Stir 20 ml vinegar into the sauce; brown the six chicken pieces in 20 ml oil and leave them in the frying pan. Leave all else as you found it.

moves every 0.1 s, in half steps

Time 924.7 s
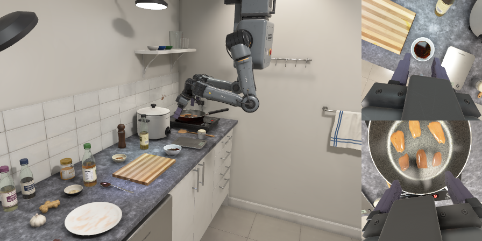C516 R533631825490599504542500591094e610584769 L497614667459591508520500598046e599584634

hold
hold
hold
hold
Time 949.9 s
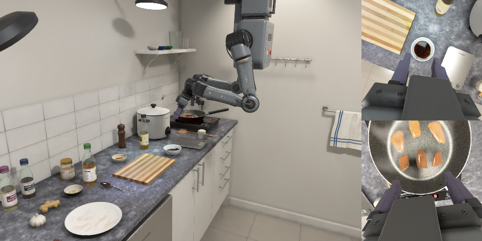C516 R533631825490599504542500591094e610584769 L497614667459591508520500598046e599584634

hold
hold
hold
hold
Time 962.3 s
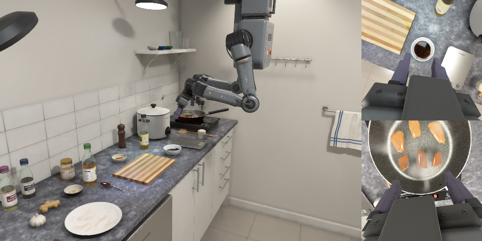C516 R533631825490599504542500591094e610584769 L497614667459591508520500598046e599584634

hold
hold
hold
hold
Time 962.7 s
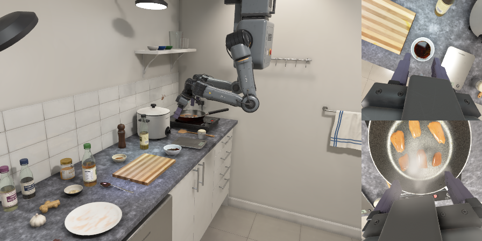C516 R533631825490599504542500591094e610584769 L497614667459591508520500598046e599584634

hold
hold
hold
hold
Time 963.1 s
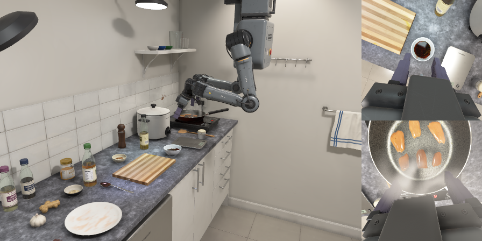C516 R533631825490599504542500591094e610584769 L497614667459591508520500598046e599584634

hold
hold
hold
hold
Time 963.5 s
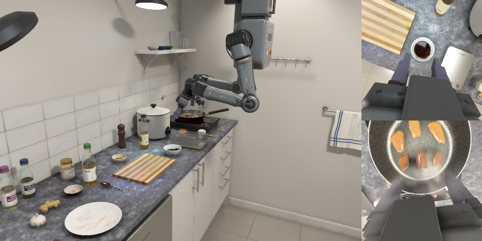C516 R533631825490599504542500591094e610584769 L497614667459591508520500598046e599584634

hold
hold
hold
hold
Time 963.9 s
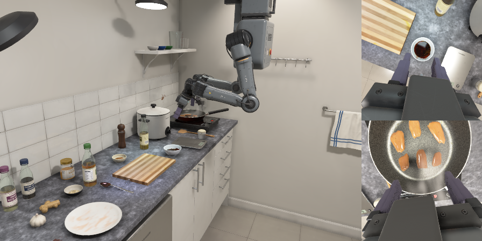C516 R533631825490599504542500591094e610584769 L497614667459591508520500598046e599584634

hold
hold
hold
hold
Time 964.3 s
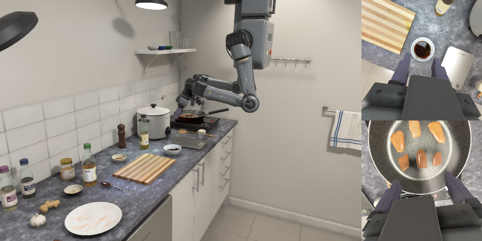C516 R533631825490599504542500591094e610584769 L497614667459591508520500598046e599584634

hold
hold
hold
hold
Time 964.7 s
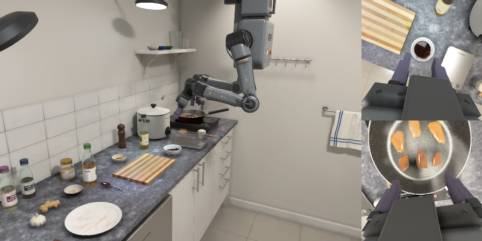C516 R533631825490599504542500591094e610584769 L497614667459591508520500598046e599584634

hold
hold
hold
hold
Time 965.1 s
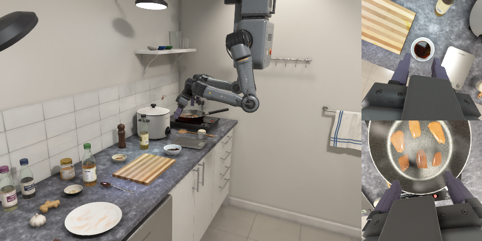C516 R533631825490599504542500591094e610584769 L497614667459591508520500598046e599584634

hold
hold
hold
hold
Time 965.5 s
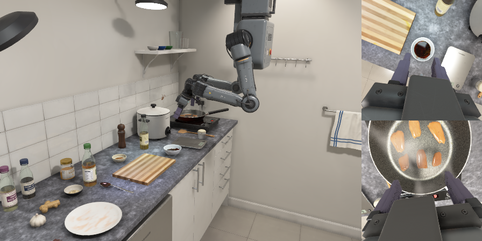C516 R533631825490599504542500591094e610584769 L497614667459591508520500598046e599584634

hold
hold
hold
hold
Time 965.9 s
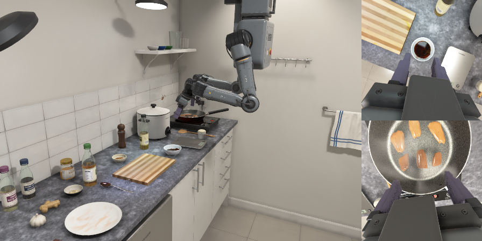C516 R533631825490599504542500591094e610584769 L497614667459591508520500598046e599584634

hold
hold
hold
hold
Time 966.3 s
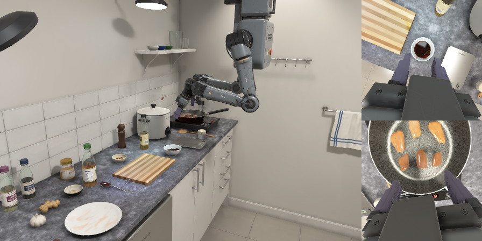C516 R533631825490599504542500591094e610584769 L497614667459591508520500598046e599584634

hold
hold
hold
hold
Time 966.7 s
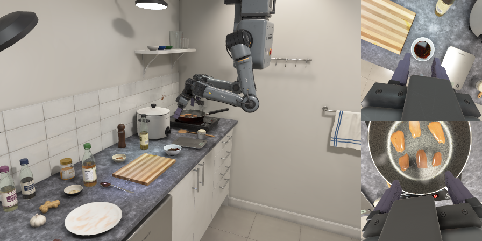C516 R533631825490599504542500591094e610584769 L497614667459591508520500598046e599584634

hold
hold
hold
hold
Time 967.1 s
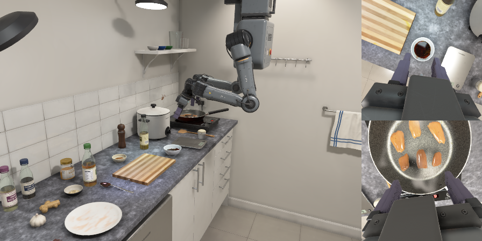C516 R533631825490599504542500591094e610584769 L497614667459591508520500598046e599584634

hold
hold
hold
hold
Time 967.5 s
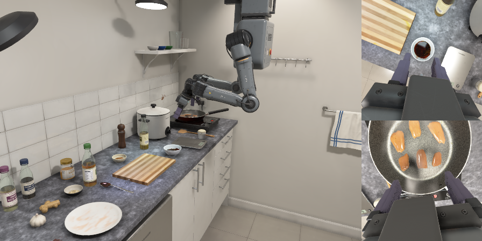C516 R533631825490599504542500591094e610584769 L497614667459591508520500598046e599584634

hold
hold
hold
hold
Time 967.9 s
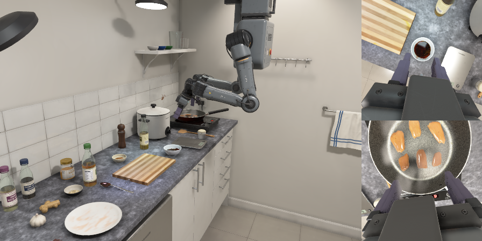C516 R533631825490599504542500591094e610584769 L497614667459591508520500598046e599584634

hold
hold
hold
hold
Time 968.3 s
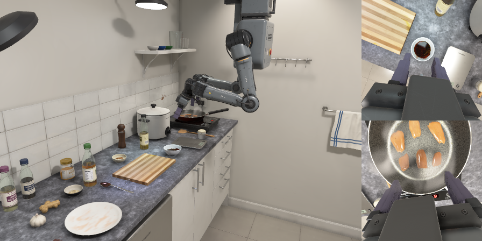C516 R533631825490599504542500591094e610584769 L497614667459591508520500598046e599584634

hold
hold
hold
hold
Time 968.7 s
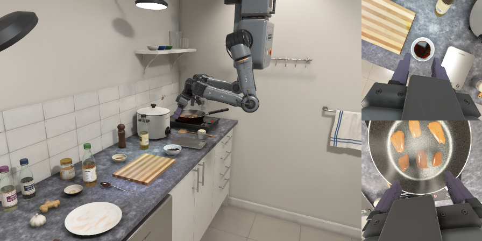C516 R533631825490599504542500591094e610584769 L497614667459591508520500598046e599584634

hold
hold
hold
hold
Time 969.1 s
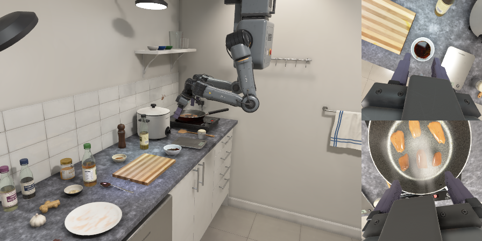C516 R533631825490599504542500591094e610584769 L497614667459591508520500598046e599584634

hold
hold
hold
hold
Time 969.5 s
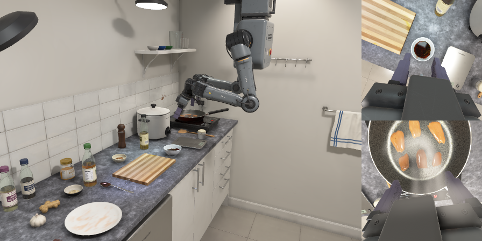C516 R533631825490599504542500591094e610584769 L497614667459591508520500598046e599584634

hold
hold
hold
hold
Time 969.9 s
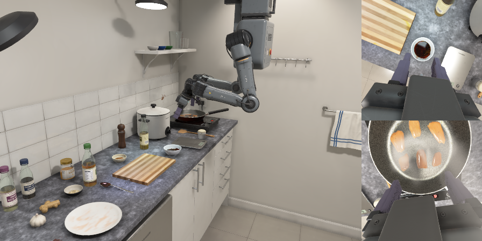C516 R533631825490599504542500591094e610584769 L497614667459591508520500598046e599584634

hold
hold
hold
hold
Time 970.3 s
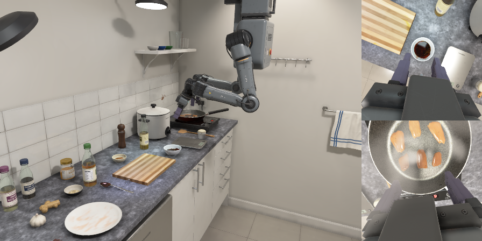C516 R533631825490599504542500591094e610584769 L497614667459591508520500598046e599584634

hold
hold
hold
hold
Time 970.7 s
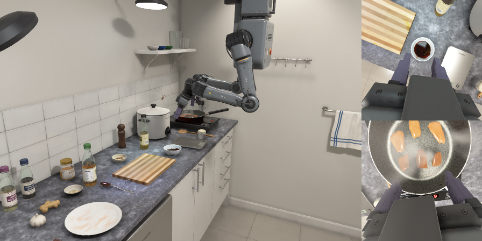C516 R533631825490599504542500591094e610584769 L497614667459591508520500598046e599584634

hold
hold
hold
hold
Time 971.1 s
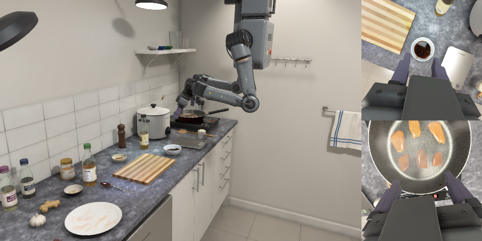C516 R533631825490599504542500591094e610584769 L497614667459591508520500598046e599584634

hold
hold
hold
hold
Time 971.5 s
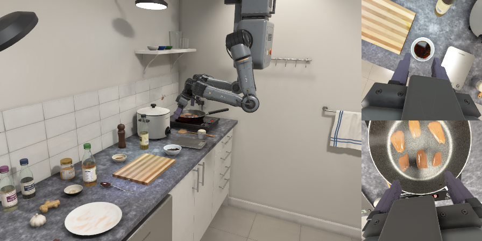C516 R533631825490599504542500591094e610584769 L497614667459591508520500598046e599584634

hold
hold
hold
hold
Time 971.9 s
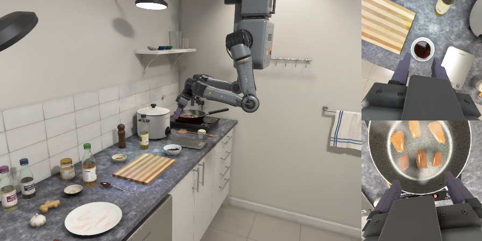C516 R533631825490599504542500591094e610584769 L497614667459591508520500598046e599584634

hold
hold
hold
hold
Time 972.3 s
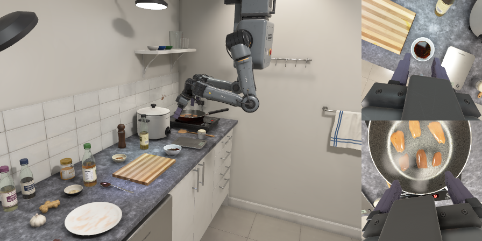C516 R533631825490599504542500591094e610584769 L497614667459591508520500598046e599584634

hold
hold
hold
hold
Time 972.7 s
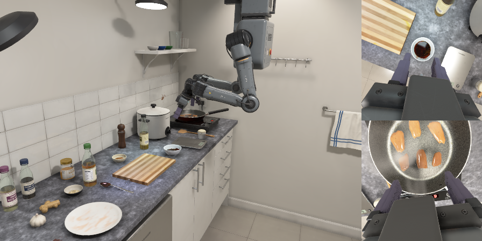C516 R533631825490599504542500591094e610584769 L497614667459591508520500598046e599584634

hold
hold
hold
hold
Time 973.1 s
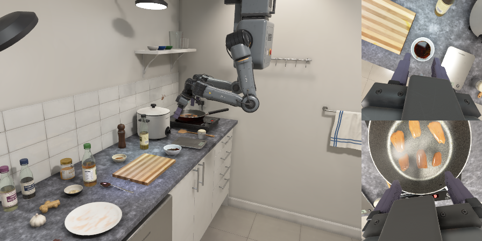C516 R533631825490599504542500591094e610584769 L497614667459591508520500598046e599584634

hold
hold
hold
hold
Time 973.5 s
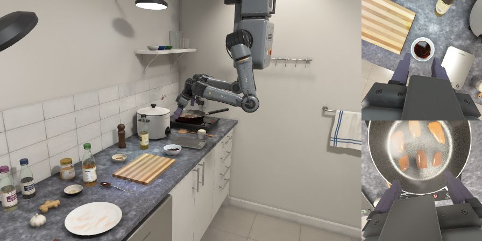C516 R533631825490599504542500591094e610584769 L497614667459591508520500598046e599584634

hold
hold
hold
hold
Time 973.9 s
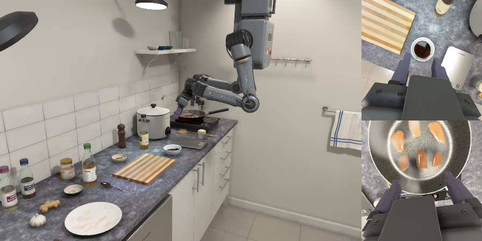C516 R533631825490599504542500591094e610584769 L497614667459591508520500598046e599584634

hold
hold
hold
hold
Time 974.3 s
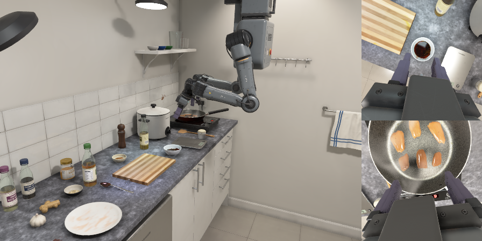C516 R533631825490599504542500591094e610584769 L497614667459591508520500598046e599584634

hold
hold
hold
hold
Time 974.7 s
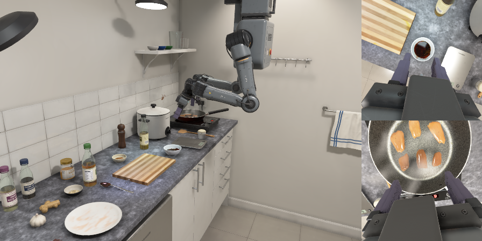C516 R533631825490599504542500591094e610584769 L497614667459591508520500598046e599584634

hold
hold
hold
hold
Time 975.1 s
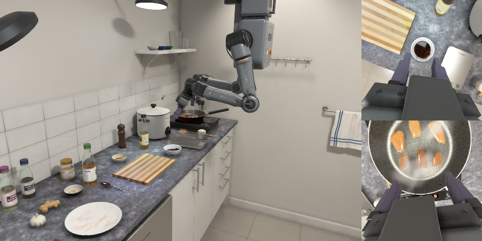C516 R533631825490599504542500591094e610584769 L497614667459591508520500598046e599584634

hold
hold
hold
hold
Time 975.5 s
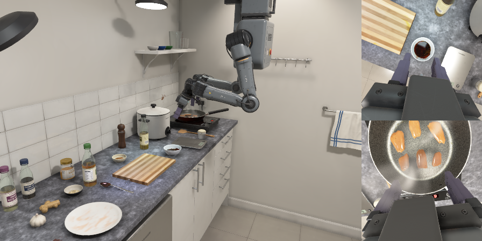C516 R533631825490599504542500591094e610584769 L497614667459591508520500598046e599584634

hold
R479516509507500513460
R454534520513502526460
R435552530518500538460
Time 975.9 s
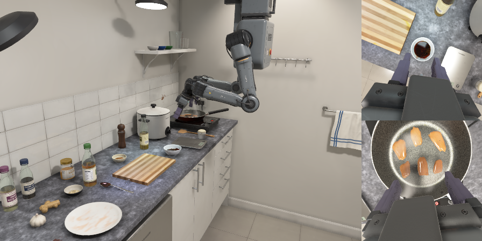C516 R528634827481598509543500590094e610584766 L497614667459591508520500598046e599584634

R421558538522500547500
R422562536522500547460
R429560531519500540465
R451554521513500526500
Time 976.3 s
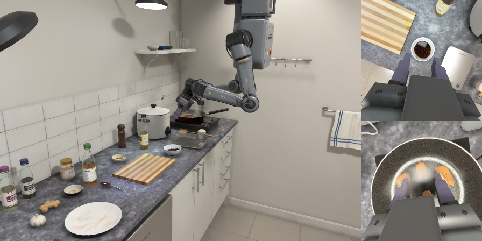C516 R512648835452585522543500590046e603582762 L497614666459591508520500598046e599584634

R471548511507500513500
R484544507
R490538506501500503500
R496522502
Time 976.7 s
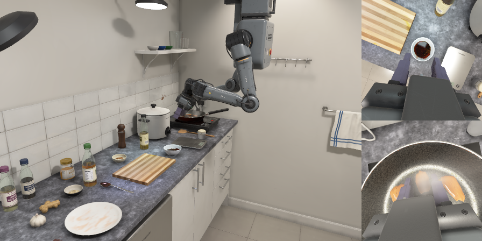C516 R507657837447581525543500590039e599580767 L497614667459591508520500598046e599584634

R500508500
hold
hold
hold
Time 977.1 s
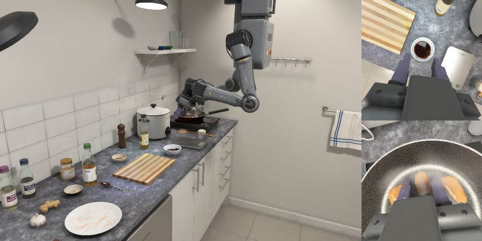C516 R507658837447581525543500590039e599580767 L497614667459591508520500598046e599584634

R500500500500500500497
R500500500500500500496
hold
hold
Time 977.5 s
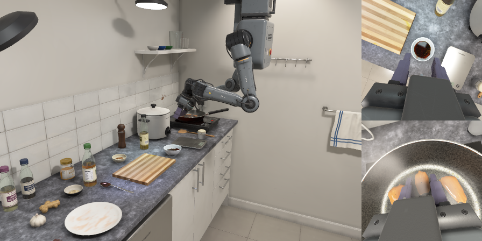C516 R507658837447581525543500590035e599580767 L497614667459591508520500598046e599584634

R500500500500500500497
hold
R500500500500500500497
hold
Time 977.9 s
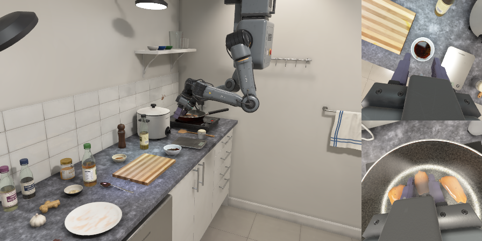C516 R507658837447581525543500590029e599580767 L497614667459591508520500598046e599584634

R500500500500500500497
hold
R500500500500500500497
hold
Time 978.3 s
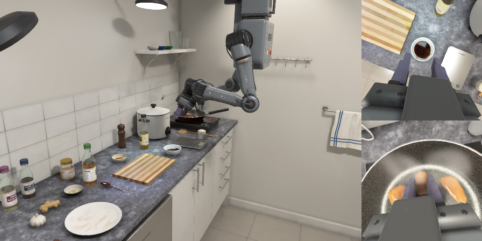C516 R507658837447581525543500590025e599580767 L497614667459591508520500598046e599584634

R500500500500500500497
hold
hold
hold
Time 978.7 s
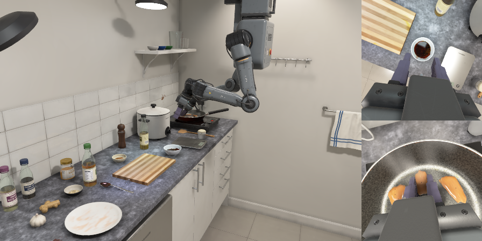C516 R507658837447581525543500590023e599580767 L497614667459591508520500598046e599584634

R500480500
R498460499505494498500
R496458502525470493500
R494464506546446487500
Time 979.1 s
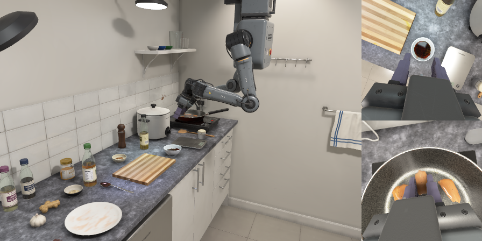C516 R507653837446580526538496592023e602582766 L497614666459591508520500598046e599584634

R494472506557432484500e546508533
R492480502560424483500
R492484502562424484500
R494488503563426483500
